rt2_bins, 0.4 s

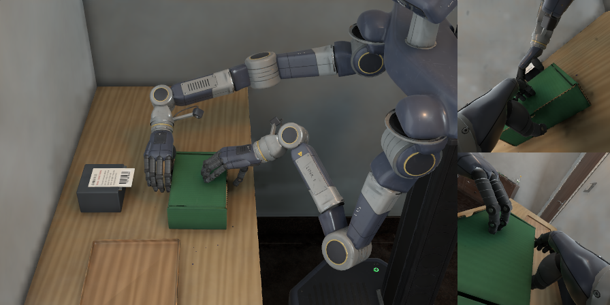R 630 -8 833, -7 37 -93, 7 93 37, 70, tips 14 5 125, 21 89 126, 4 90 125, -12 91 121, -27 92 108. L 484 -6 850, 37 -1 -93, -93 2 -37, 70, tips 15 -5 125, 21 -89 125, 4 -92 125, -12 -89 122, -28 -91 109. Base. Camera 478 1131 1830, -1 -79 -62, -100 1 0

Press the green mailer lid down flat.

0 131 113 156 128 128 128 39 127 122 128 128 133 128 128 133 129 128 133 128 128 131 127 130 130 151 128 128 128 0 128 139 127 128 116 128 128 114 127 128 117 128 128 120 125 128 128 128
